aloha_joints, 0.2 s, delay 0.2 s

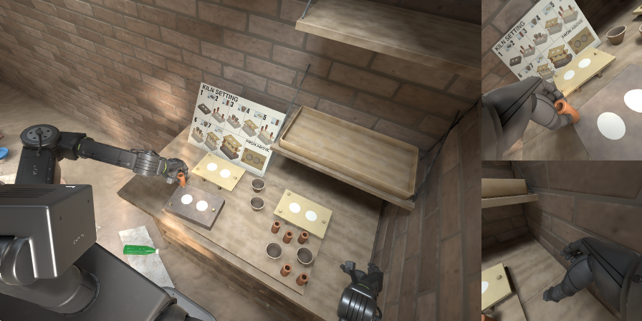R joints -18 55 36 117 44 -67 78, 469 -499 166, 56 32 -77, 50 -86 0, 70, tips 13 -2 104, 18 81 106, 3 81 105, -10 81 102, -23 79 90. L joints 94 57 -105 127 47 -66 84, 485 165 117, 2 -9 -100, -100 -1 -2, 20, tips 13 -24 104, 18 -56 105, 3 -57 105, -10 -51 102, -23 -53 92. Torso joints 659. Base. Camera 98 -270 897, 58 28 -77, 49 -87 5
[1.645, 1.001, -1.833, 2.224, 0.820, -1.145, 1.469, 0.25, 0.013, -0.024, 0.104, 0.018, -0.056, 0.105, 0.003, -0.057, 0.105, -0.010, -0.051, 0.102, -0.023, -0.053, 0.092, -0.319, 0.968, 0.630, 2.044, 0.768, -1.168, 1.364, 0.87, 0.013, -0.002, 0.104, 0.018, 0.081, 0.106, 0.003, 0.081, 0.105, -0.010, 0.081, 0.102, -0.023, 0.079, 0.090, 0.659, 0.000, 0.000, 0.000]

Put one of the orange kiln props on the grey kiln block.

[1.630, 0.998, -1.838, 2.227, 0.800, -1.143, 1.482, 0.07, 0.012, -0.035, 0.101, 0.018, -0.050, 0.103, 0.003, -0.052, 0.104, -0.010, -0.051, 0.102, -0.023, -0.054, 0.092, -0.320, 0.968, 0.630, 2.044, 0.768, -1.168, 1.364, 0.87, 0.013, -0.002, 0.104, 0.018, 0.081, 0.105, 0.003, 0.080, 0.105, -0.010, 0.082, 0.102, -0.024, 0.081, 0.089, 0.659, 0.000, 0.000, 0.000]
